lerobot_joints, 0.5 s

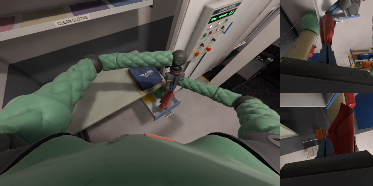R joints 40 47 -71 93 120 -95 -111, 533 -203 925, -79 48 -37, -52 -86 0, 2. L joints 68 9 -84 108 87 -93 -72, 494 -223 1132, -31 -4 -95, 16 -99 0, 3. Torso joints 921. Base. Head 0 58. Camera 134 -6 1664, 52 0 -85, 0 -100 0
{"right_j1.pos": 40.4, "right_j2.pos": 46.8, "right_j3.pos": -71.2, "right_j4.pos": 92.6, "right_j5.pos": 120.4, "right_j6.pos": -95.4, "right_j7.pos": -110.8, "right_grip.pos": 2, "left_j1.pos": 68.2, "left_j2.pos": 8.6, "left_j3.pos": -84.3, "left_j4.pos": 108.3, "left_j5.pos": 87.2, "left_j6.pos": -93.4, "left_j7.pos": -72.1, "left_grip.pos": 3, "t1.pos": 920.6, "forward.pos": 0.0, "left.pos": 0.0, "turn_left.pos": 0.0, "pan.pos": -0.1, "tilt.pos": 58.0}

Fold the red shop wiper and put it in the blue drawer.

{"right_j1.pos": 40.4, "right_j2.pos": 48.1, "right_j3.pos": -70.5, "right_j4.pos": 93.5, "right_j5.pos": 119.5, "right_j6.pos": -93.5, "right_j7.pos": -110.4, "right_grip.pos": 3, "left_j1.pos": 68.2, "left_j2.pos": 8.8, "left_j3.pos": -84.4, "left_j4.pos": 108.7, "left_j5.pos": 86.6, "left_j6.pos": -93.2, "left_j7.pos": -70.9, "left_grip.pos": 3, "t1.pos": 920.6, "forward.pos": 0.0, "left.pos": 0.0, "turn_left.pos": 0.0, "pan.pos": -0.2, "tilt.pos": 57.9}
